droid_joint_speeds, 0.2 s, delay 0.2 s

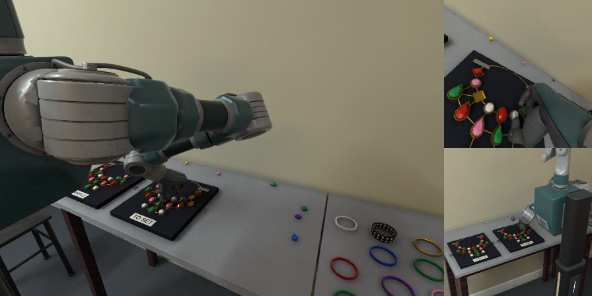R joints 79 17 -119 121 33 -94 132, 396 18 32, 2 -1 -100, 96 -26 2, 16, tips 17 25 107, 17 68 107, 7 44 72, -10 41 61, -21 39 56. Torso joints 721. Base. Camera -107 -435 491, 82 43 -39, 45 -89 -3

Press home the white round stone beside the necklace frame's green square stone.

[-0.02, 0.00, -0.03, -0.07, -0.09, 0.02, -0.02, 0.84, 0.000, 0.000, 0.000, 0.000, 0.000, 0.000, 0.000, 0.000, 0.000, 0.000, 0.000, 0.007, -0.001, 0.001, 0.008, 0.000, 0.000, 0.000, 0.00]
